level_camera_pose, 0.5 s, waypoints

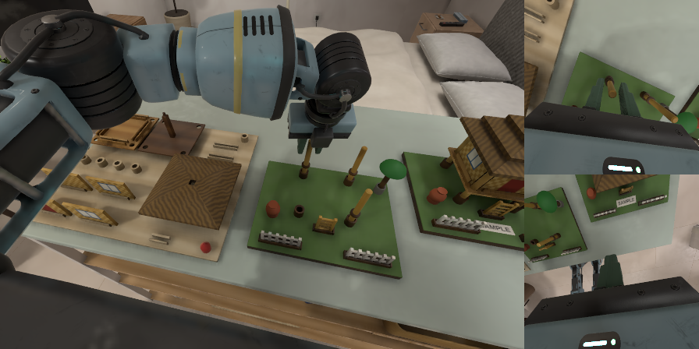R 404 187 149, 1 100 0, 98 -1 -21, 0. L 104 353 361, 0 96 28, 100 0 0, 28. Base. Head 12 51. Camera 466, 0 78 63, 100 0 0
R601547287501600500598499479000 L526588340500596528600500500028 B500500500 E500500

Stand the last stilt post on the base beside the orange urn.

L526582340500596528600500500028
